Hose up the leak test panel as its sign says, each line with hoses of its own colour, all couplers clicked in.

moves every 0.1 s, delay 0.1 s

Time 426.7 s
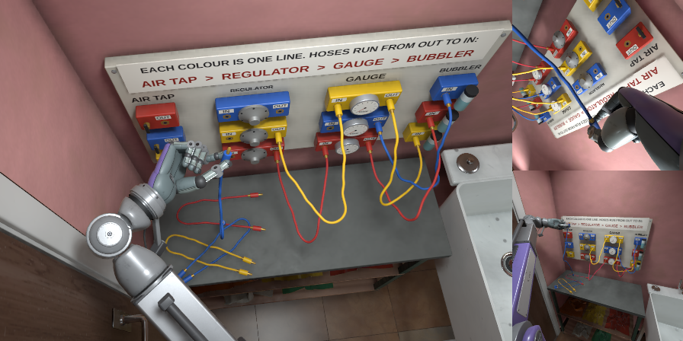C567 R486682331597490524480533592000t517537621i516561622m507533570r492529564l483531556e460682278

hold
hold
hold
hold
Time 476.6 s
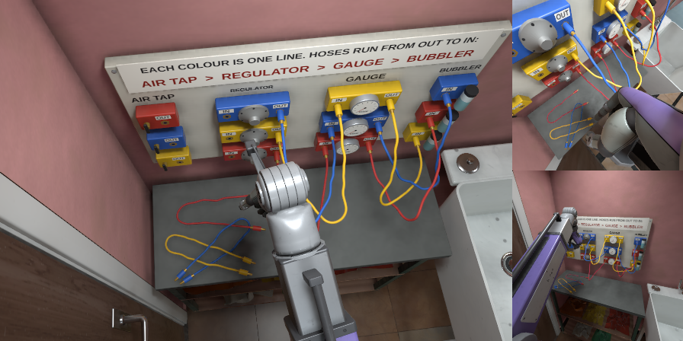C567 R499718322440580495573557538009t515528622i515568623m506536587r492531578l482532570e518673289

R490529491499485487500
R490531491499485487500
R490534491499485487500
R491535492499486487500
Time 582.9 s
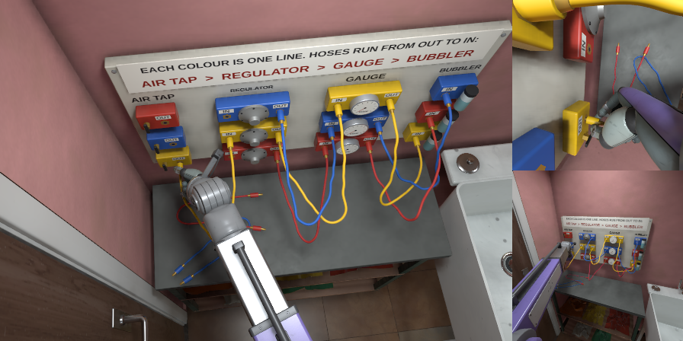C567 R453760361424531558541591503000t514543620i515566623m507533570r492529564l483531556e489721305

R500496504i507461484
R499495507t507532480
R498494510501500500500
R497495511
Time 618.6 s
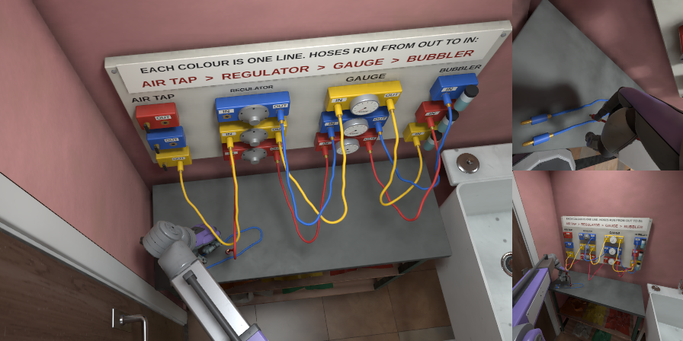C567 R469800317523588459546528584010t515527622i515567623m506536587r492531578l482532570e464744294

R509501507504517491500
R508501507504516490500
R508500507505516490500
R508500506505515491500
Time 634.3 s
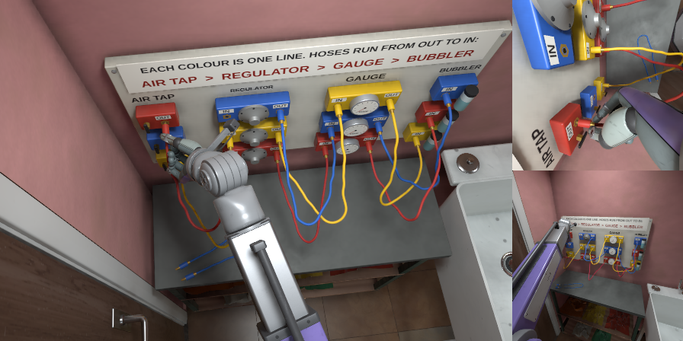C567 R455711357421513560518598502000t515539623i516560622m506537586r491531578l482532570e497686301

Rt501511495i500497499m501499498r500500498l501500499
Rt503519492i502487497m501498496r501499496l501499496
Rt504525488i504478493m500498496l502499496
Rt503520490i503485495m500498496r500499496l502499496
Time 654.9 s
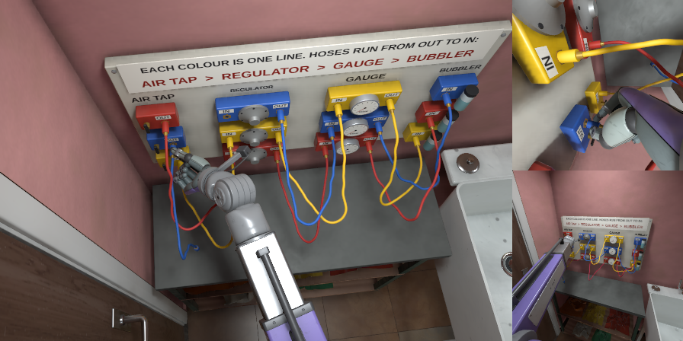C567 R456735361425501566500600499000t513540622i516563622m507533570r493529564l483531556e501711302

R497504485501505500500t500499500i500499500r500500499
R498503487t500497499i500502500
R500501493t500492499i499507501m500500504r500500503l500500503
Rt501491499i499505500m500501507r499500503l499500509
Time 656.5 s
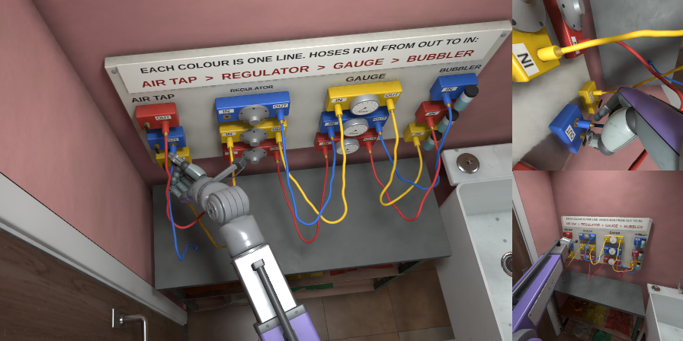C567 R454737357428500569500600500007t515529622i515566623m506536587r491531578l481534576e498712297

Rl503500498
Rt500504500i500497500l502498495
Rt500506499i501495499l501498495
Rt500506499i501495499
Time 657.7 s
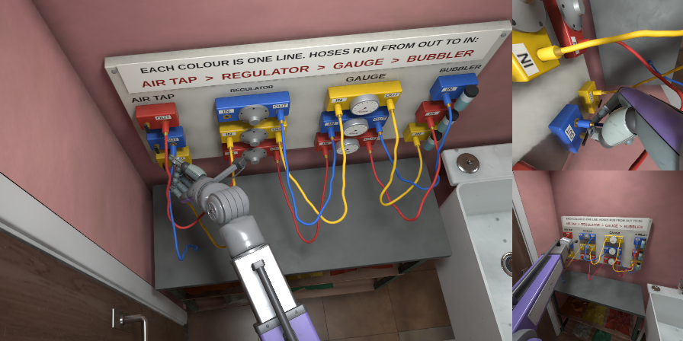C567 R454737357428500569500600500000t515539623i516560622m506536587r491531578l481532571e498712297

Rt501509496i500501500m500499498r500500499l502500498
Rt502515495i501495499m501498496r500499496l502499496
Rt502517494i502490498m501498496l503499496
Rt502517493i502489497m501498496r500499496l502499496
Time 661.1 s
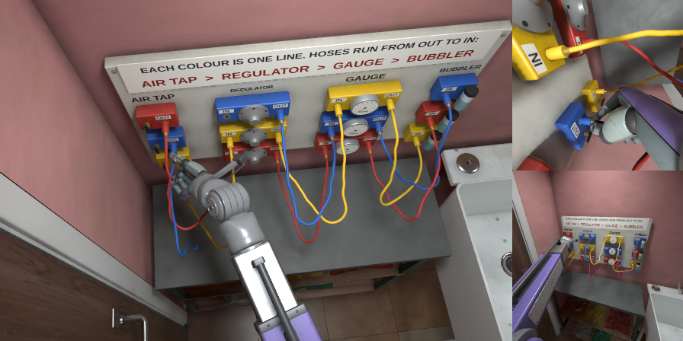C567 R454735358428500569500600500000t515546622i517562622m506538579r492529564l483530556e498711298

R501501499t501482500i499505500m500498506r499502512l500500510
R501501499t501481500i499508501l500501511
R502501498t500484501i498509501m500500504r500502508
R503501496t500494500i499503500m500500503r500501503l499502505
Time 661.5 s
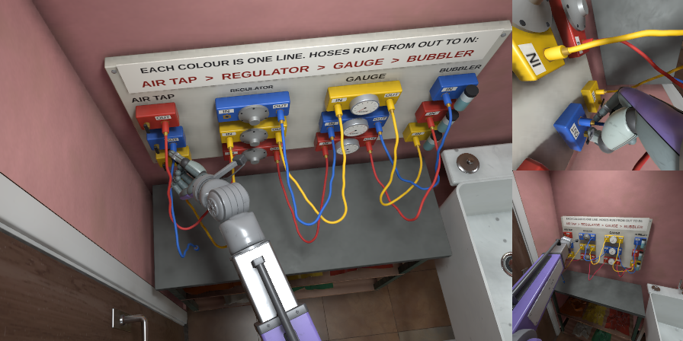C567 R454736358428500569500600500004t515532622i516566623m506536584r491530575l483531566e498711298

R505500492m500500502l500502504
R508499485t500501500l499502504
R512497480
R514490476
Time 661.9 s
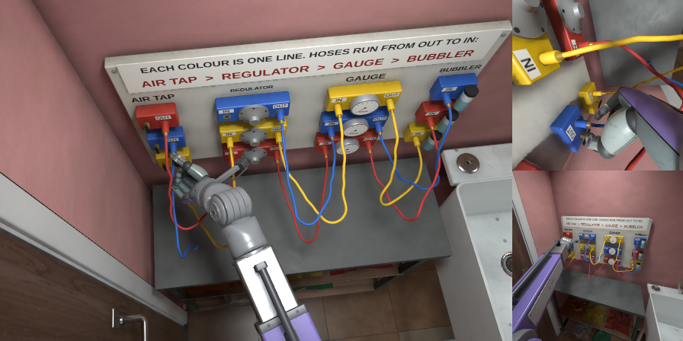C567 R456736355428500569500600500011t515526622i515568623m506536587r491532579l482532571e500712295

R514484476l501500500
R510487484l501500499
hold
R501499499l501500499
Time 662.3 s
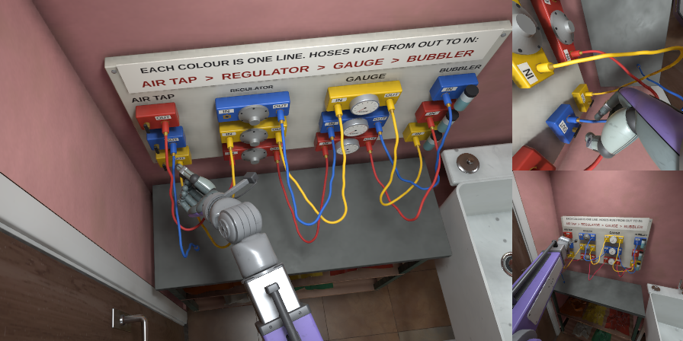C567 R460732346428500569500600500011t515526622i515568623m506536587r491532579l481533572e504709286

hold
hold
R508494495496498498500t500501500
R515488489493495495500t500503499
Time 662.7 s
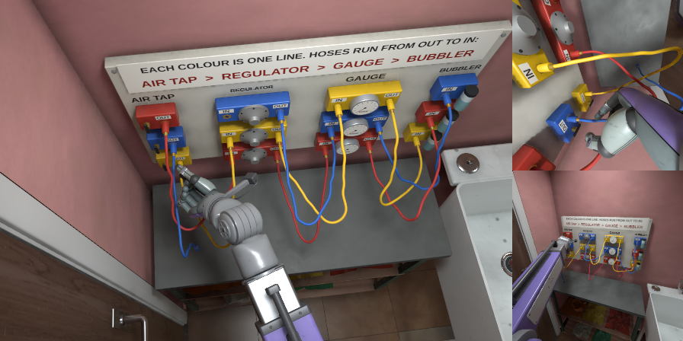C567 R460732346428500569500600500011t515526622i515568623m506536587r491532578l482533571e504709286

R522484483489493493500t501512497i502491499m500499497r500499497l501499498
R524485478487492492500t499500500i500501500m500500499r500500499l501500500
R523492474485491493500t500502500i500499500
R520500470483491494500t501509497i501491498m500499498r500499497l501500498
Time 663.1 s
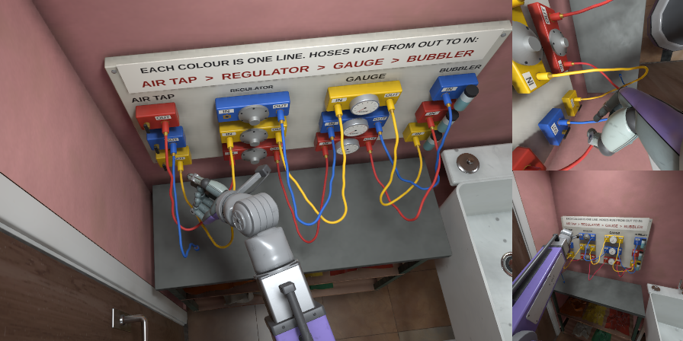C567 R468727338422518561510598485004t515532621i516565622m506536586r492531577l482532570e510699287

R515513465482492495500t500497501i500502500m500500501r500500501l500500501
R510524462483494496500t500501500i500499500m500500501r500500499l501500500
R506534462484495497500t499492502i499507501m500501502r500500501l500500502
R503538464485496497500
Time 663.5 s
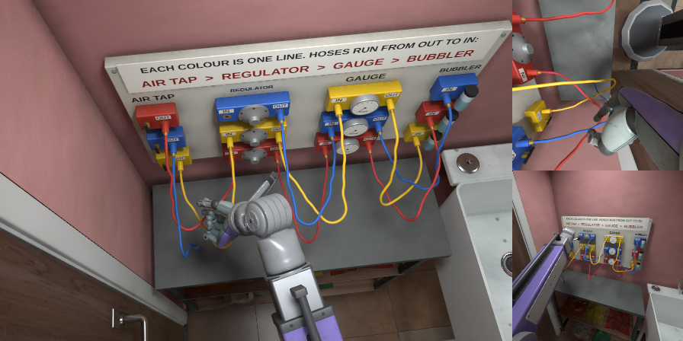C567 R473735324419535547519591464002t515533621i516564622m506536586r492531577l482532570e515697285

R501539467486497498500
R501541468486497498500
R501542470486498499500
R501544473486499499500
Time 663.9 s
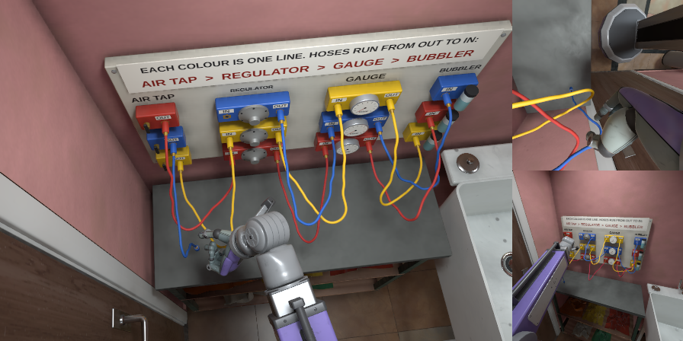C567 R473752310418545535522582448009t515528622i515567623m506537587r492531578l482532570e515708281

R500546477485500500500
R500548482484501500500
R501549489482503500500
R501549496481504501500
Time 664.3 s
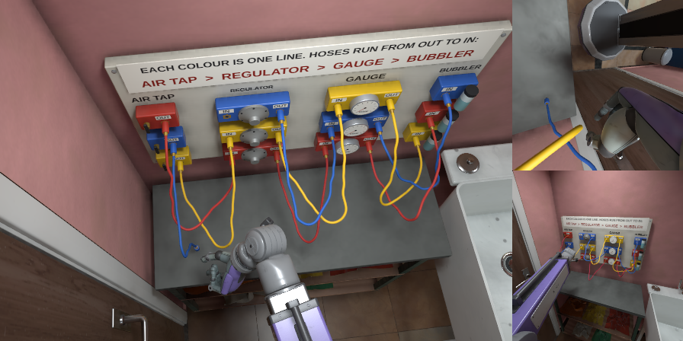C567 R473771301418551526521569431009t515528622i515567623m506537587r492531578l482532571e515723280

R500548503481506501500
R498546509481508502500
R496543517482509502500
R495541524483509502500
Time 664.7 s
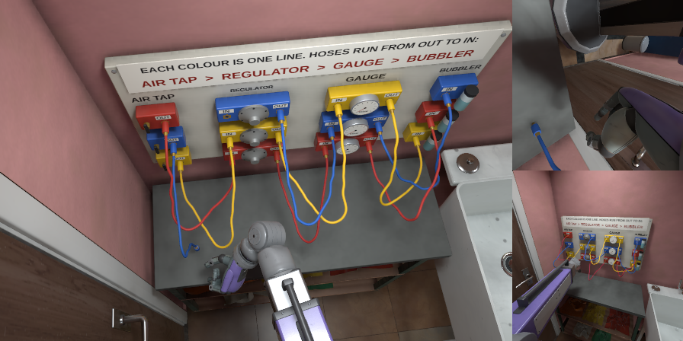C567 R472791303419555520512549414009t515528622i515567623m506537587r492531578l482532571e515741290

R492534530485509502500
R490526533488508502500
R491518531491507501500
R493512525494505501500
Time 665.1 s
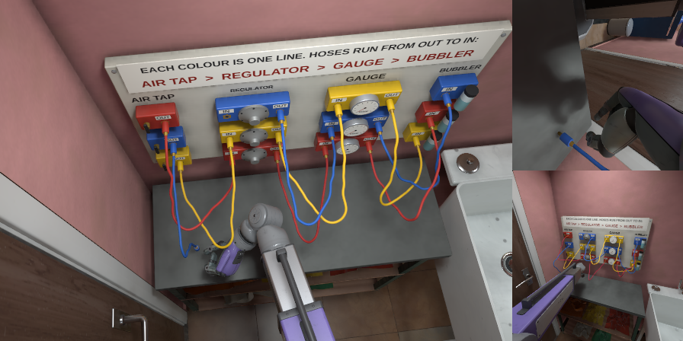C567 R468804315419556518500531405009t515528622i515567623m506537587r492531578l482532571e514758306

R496505514
R499501505
hold
hold
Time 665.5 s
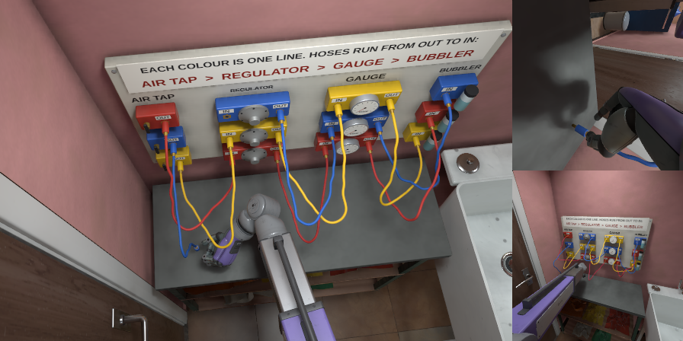C567 R467807320419556519497527404009t515528622i515567623m506537587r492531578l482532571e513762314

hold
hold
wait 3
R499502504496499502500t500502499m500500499
R496505508492497503500t501507498i501496499m500498497r500499497l501500498
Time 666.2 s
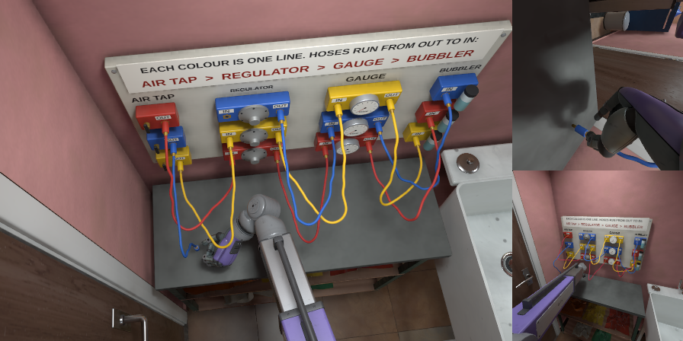C567 R467807320419556518497527404009t515528622i515567623m506537587r492531578l482532571e513762313

R492508509490497503500t500498500i500501500m500499500r499500500l501501500
R488509506491497502500t500501500i500501500
R487507503494498502500t501507498i501494499m500499498r500500497l501500498
R489505501t502517494i502484496m500498496r501499496l501499496
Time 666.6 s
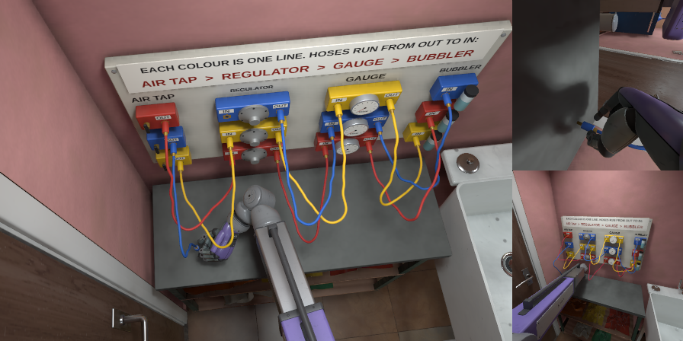C567 R463810323416554508500515401006t515530621i516567622m506536586r491531578l482532570e510768322

R494502500t502518493i502482495m500498496r500499496l502499496
Rt499489503i498508502m500501503r500501502l500501502
Rt499486504i498511502m500501503l500501502
Rt499484504i498511502r500501503l500501502
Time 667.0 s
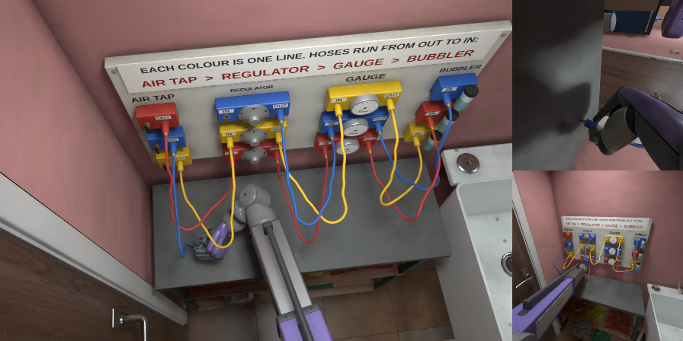C567 R460811324416554507500513401000t515534620i516563622m506534585r492531576l482532567e507770324

Rt500495501i500504500m500502501l500500502
R501499499t500501500i500499500l500500503
Rm500501501
hold
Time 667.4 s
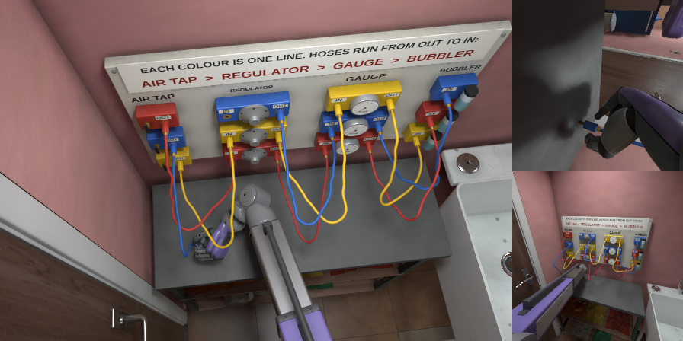C567 R460811323416554507500513401013t515525622i515570623m506536586r492531578l482532570e507770324

R500499500
R499499500
hold
hold
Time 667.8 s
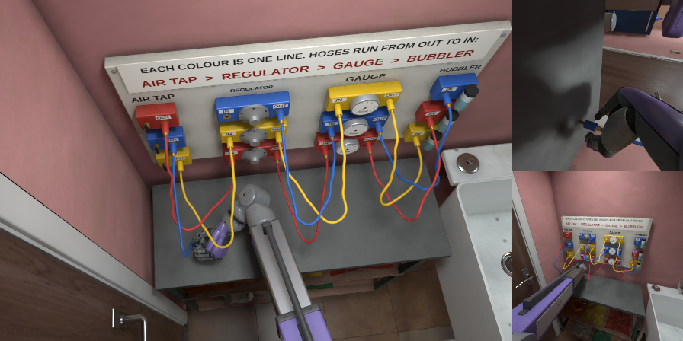C567 R460811324416554507500513401011t515526622i515569623m506536587r492532579l482532570e507770324

hold
Rt500504500i500495500
Rt500506499i501493499
hold
Rt500505500
Ri500501500
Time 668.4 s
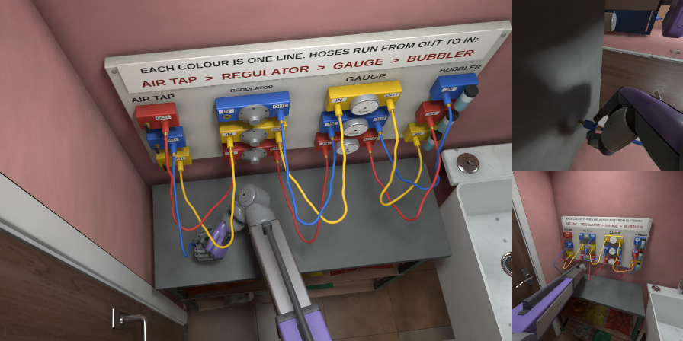C567 R460811324416554507500514401003t515531622i516563622m506536587r492532579l482532570e507770324

Rt500504500
Rt500504500
Rt500505500i499502501
Rt500505500
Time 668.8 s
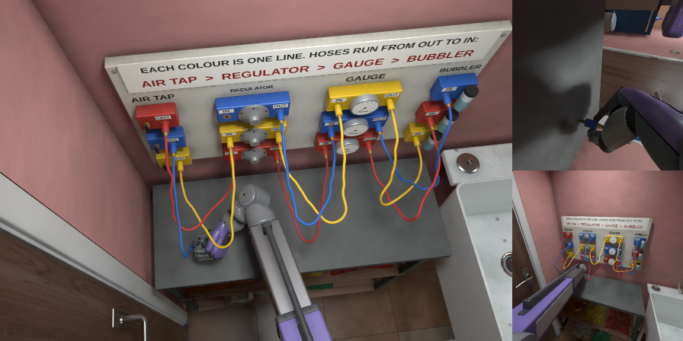C567 R460811324416554507500514401000t515535622i516564622m506536587r492532579l482532570e507770324

Rt501507497i500497500m500499499r500499498l500500499
Rt503517492i503485496m500498496r500499496l501499497
Rt504525486i505474491l502499496
Rt503523488m500498496r500499496l502499496
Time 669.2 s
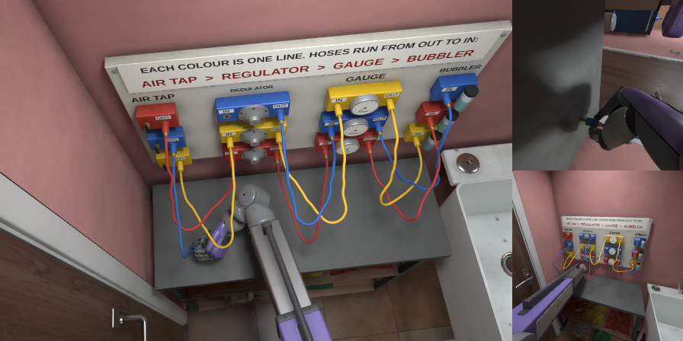C567 R460811324416554507500514401000t515539621i516564623m506536586r492531577l482532569e507770324

Rt503523488i500475491m500498496r500499496l502499496
Rt505522489m500498496r500499496l501499496
Rt508523488i493478491m500498496r500499496l501499496
Rt509523488m501498496r500499496l501500497
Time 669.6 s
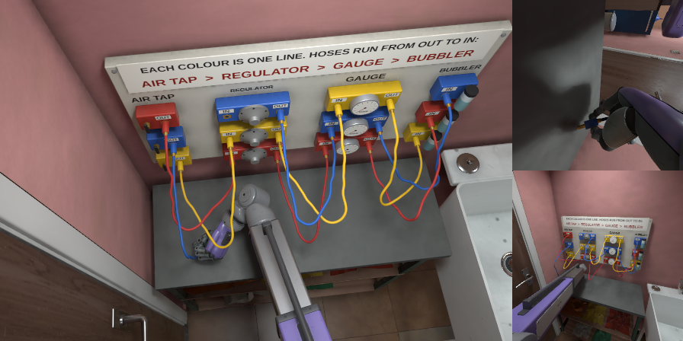C567 R460811324416554507500513401000t512541620i526560622m506535583r492530573l484530563e507770324

Rt510524487r500499496l501500497
Rt510526486i502479492m500499496r500499496
Ri503480493m500499496r500499496l500501498
Ri502479493m500499496r500500496
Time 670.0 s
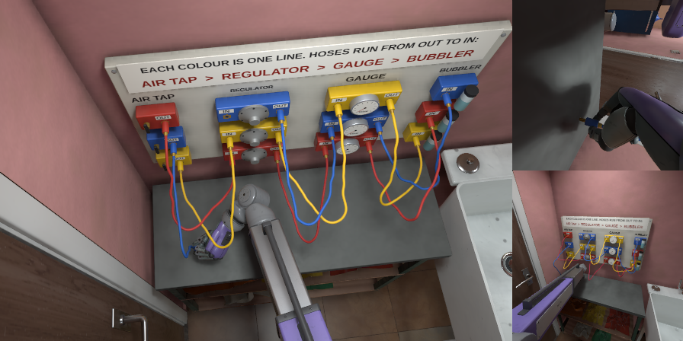C567 R460811324416554507500513401000t516539621i517562622m507534579r492528569l484530559e507770324

Rt506525487i501477492m500499496l500501499
Rm500499496r500500497
Rt504520490i504478493m500499496r500500497
Rt504522489i504476492m500499496
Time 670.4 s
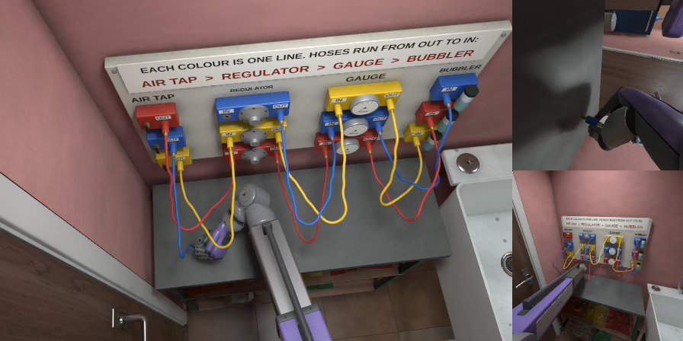C567 R460811324416554507500514401000t517541620i515564622m507533574r492528566l484531557e507770324

Rm500500497
hold
Rt503522489
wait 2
R507492492504499501500
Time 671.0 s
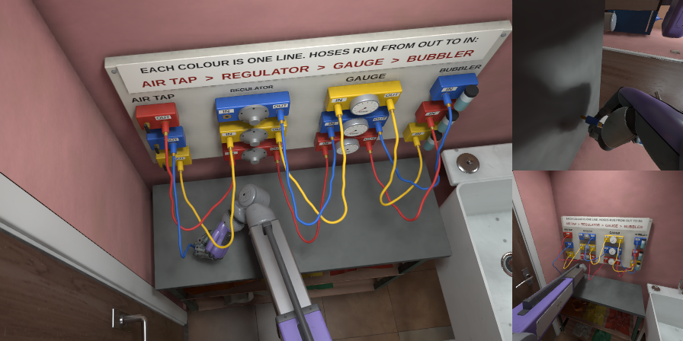C567 R460811324416554507500514401000t517541621i515564622m507533570r492528565l483531557e507770324

R513484484508499501500
R519475476512499502500t502519491i504479493
R520470472515498502500t501511496i502487497m500500499r499500498l500500499
R518465471517497501500t500509497i501489498
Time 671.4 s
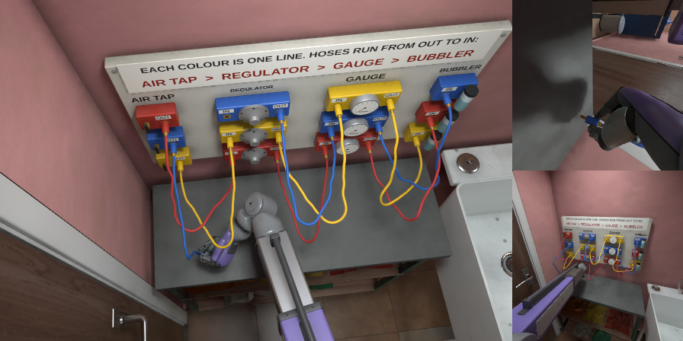C567 R465804317415551513501526403000t517540621i516564622m507533570r492528565l483531557e511764315

R515462471518496499500t500512495i501486496l500500501
R510459474519496498500t501515493i503483495r500501499
R507458477519495498500t501518491i503481494
R504457483519495498500t502520490i504478493l501500501
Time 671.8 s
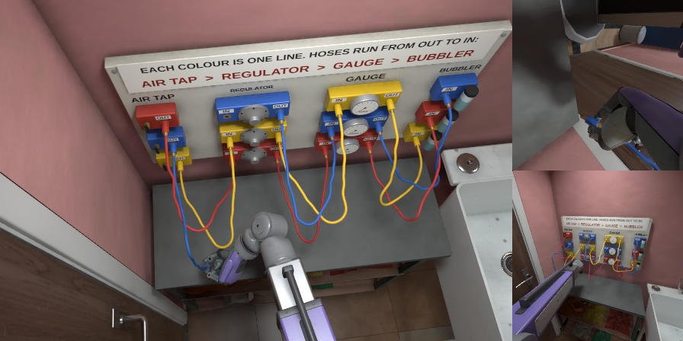C567 R470789306415548521507550414000t517540621i516563622m507532570r492529564l483531556e516747296

R503455488518495498500t502522489i504475491
R502453495518496499500
R502452502518496499500i502474491
R502453509517497500500
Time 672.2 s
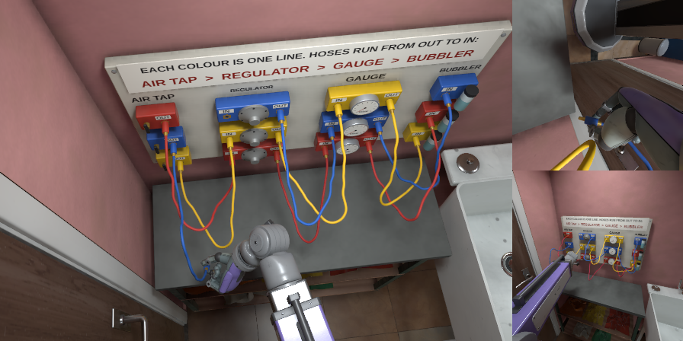C567 R471770302415545528514570430000t517540621i520563623m507532569r492529564l483531556e516729283

R502453515516497500500
R502455519515498500500
R502456522515499501500
R504458525515500502500
